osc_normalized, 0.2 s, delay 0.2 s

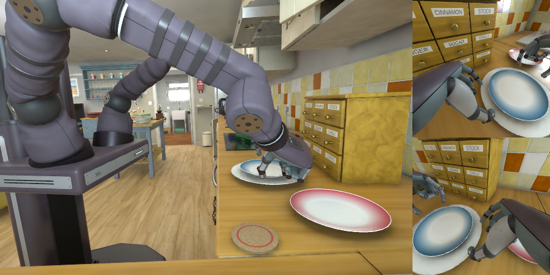R 704 -166 44, -11 57 -82, 98 19 0, 43, tips 15 1 139, 15 83 140, 7 35 80, -9 32 70, -22 32 63. L 713 41 45, -16 -55 -82, -96 27 0, 43, tips 15 -1 140, 15 -83 140, 6 -35 80, -9 -32 70, -22 -32 63. Camera 611 -695 231, -16 97 -17, 99 16 -4

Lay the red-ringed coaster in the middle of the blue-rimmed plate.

[-0.001, 0.005, -0.001, 0.000, 0.000, 0.000, 0.25, 0.000, 0.000, 0.000, 0.000, 0.000, 0.000, 0.000, 0.000, 0.000, 0.000, 0.000, 0.000, 0.000, 0.000, 0.000, 0.000, 0.002, 0.001, 0.000, 0.000, 0.000, 0.25, 0.000, 0.000, 0.000, 0.000, 0.000, 0.000, 0.000, 0.000, 0.000, 0.000, 0.000, 0.000, 0.000, 0.000, 0.000]
